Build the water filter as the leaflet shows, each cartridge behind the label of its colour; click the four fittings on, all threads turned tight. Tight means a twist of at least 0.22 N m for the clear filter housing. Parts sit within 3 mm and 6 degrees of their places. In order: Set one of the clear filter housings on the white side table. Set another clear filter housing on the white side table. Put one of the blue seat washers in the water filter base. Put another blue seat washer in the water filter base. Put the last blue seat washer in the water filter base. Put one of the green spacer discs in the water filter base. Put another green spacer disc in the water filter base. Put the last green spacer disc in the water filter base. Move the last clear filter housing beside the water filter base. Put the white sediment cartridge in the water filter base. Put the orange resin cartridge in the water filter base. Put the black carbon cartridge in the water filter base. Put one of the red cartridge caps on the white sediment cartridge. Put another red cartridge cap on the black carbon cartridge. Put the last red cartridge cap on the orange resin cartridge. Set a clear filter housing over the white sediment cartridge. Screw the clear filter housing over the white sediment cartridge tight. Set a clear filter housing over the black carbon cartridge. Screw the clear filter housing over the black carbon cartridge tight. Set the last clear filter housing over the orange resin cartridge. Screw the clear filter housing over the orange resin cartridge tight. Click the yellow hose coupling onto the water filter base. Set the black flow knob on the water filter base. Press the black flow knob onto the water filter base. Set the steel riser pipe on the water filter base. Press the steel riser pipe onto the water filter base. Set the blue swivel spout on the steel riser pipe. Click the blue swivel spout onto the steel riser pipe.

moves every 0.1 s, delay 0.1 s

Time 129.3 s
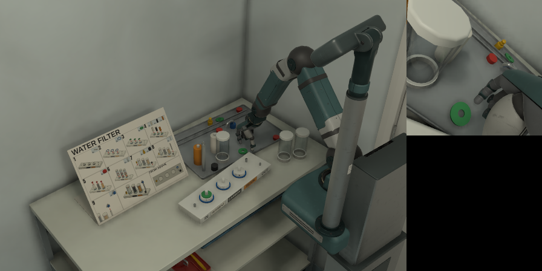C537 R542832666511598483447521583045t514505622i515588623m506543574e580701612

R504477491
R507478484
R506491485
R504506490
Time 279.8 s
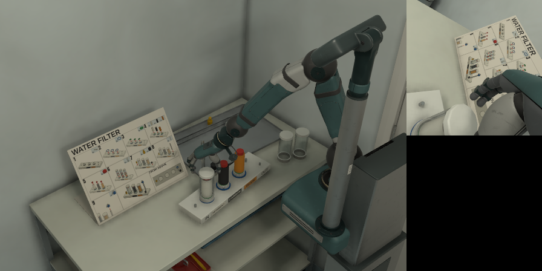C537 R500800589502599514400501509074t516501625i524591625m507591625e584681568

R501510500t500511500i500494500m500494499
Rt500498500i500502500m500502500
R501500500500500500500i500503500
Rt500502500i500495500m500495501
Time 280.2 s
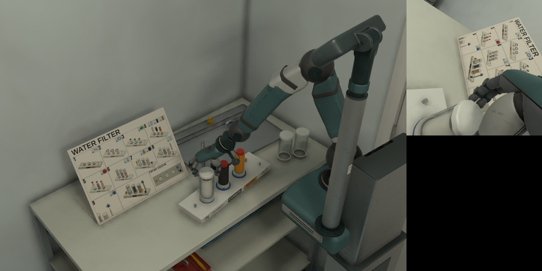C537 R501803589501599515400500508065t515508625i524587625m507588625e582681568

Rt500502499i500496500m500495500
Ri500496500
Rt500503500i500495500m500495500
Rt500505500m500495500
Ri500495500m500495500
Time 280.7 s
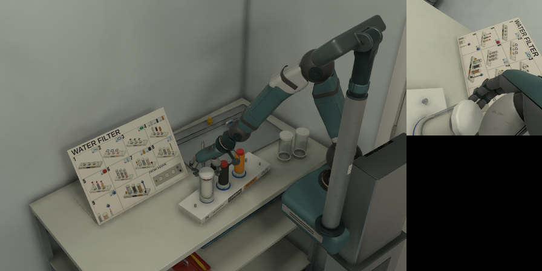C537 R501803589501599515400500508059t515509624i524583626m507583625e582681568

R500500500t500504500i500501500m500501500
Rt500501500i500499500m500499500
Rt500508500i500496500m500495499
Rt501515498i499491499m500490498
Rt501520497i499489498m499489497
Ri499490499
Rt501520497i499489499m500488498
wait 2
R500500501497505500500
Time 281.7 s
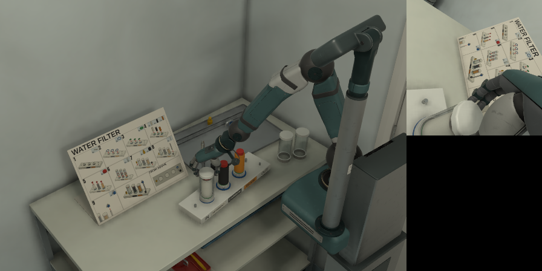C537 R501803589501599515400500508050t515514624i524580625m506580625e582681568

R501500501493510501500
R501500502492512501500
R501500502491513502500
R501500502491513502500
